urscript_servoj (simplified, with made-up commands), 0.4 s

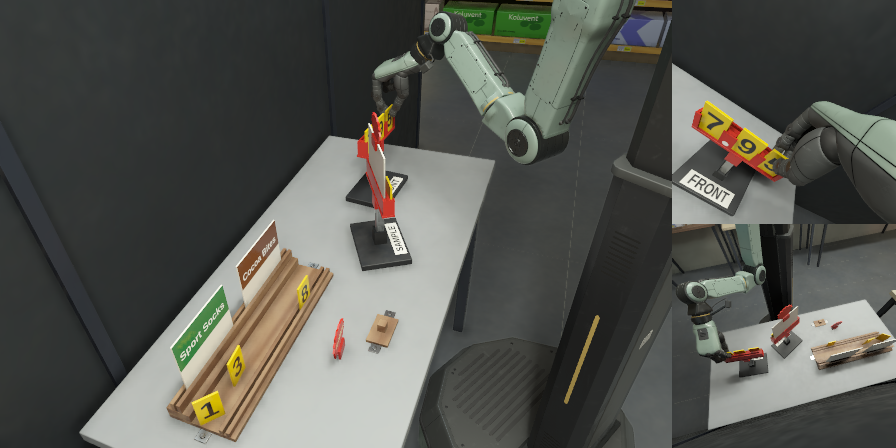R joints 13 4 115 23 -84 -31, 579 -15 225, 9 2 -100, 91 39 9, 2, tips 20 42 148, 31 63 150, 8 63 150, -14 51 67. Torso joints 734. Base. Camera -335 878 843, 63 -48 -62, -64 -77 -6
servoj([0.2270, 0.0777, 2.0141, 0.4017, -1.4671, -0.5482])
rq_move(251)
set_thumb([0.020, 0.042, 0.148])
set_index([0.031, 0.063, 0.150])
set_middle([0.008, 0.063, 0.150])
set_ring([-0.014, 0.051, 0.067])
set_torso([0.734])
set_base([0.000, 0.000, 0.0000])

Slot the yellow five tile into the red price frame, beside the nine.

servoj([0.2248, 0.0940, 2.0502, 0.3985, -1.5140, -0.5265])
rq_move(236)
set_thumb([0.020, 0.037, 0.148])
set_index([0.032, 0.071, 0.151])
set_middle([0.009, 0.069, 0.150])
set_ring([-0.014, 0.051, 0.068])
set_base([0.000, 0.000, 0.0006])
